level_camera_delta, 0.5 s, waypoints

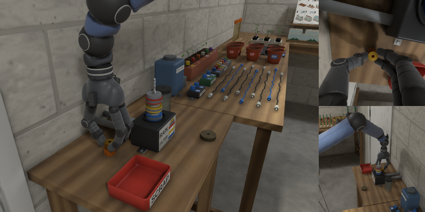R -132 356 539, 3 100 -1, 94 -3 -34, 17, tips 0 -20 176, 15 21 178, -15 18 178. Camera 398, 1 42 91, 100 -2 0

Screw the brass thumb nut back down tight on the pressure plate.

R505433502501433500485t500508498i500494498m500494498
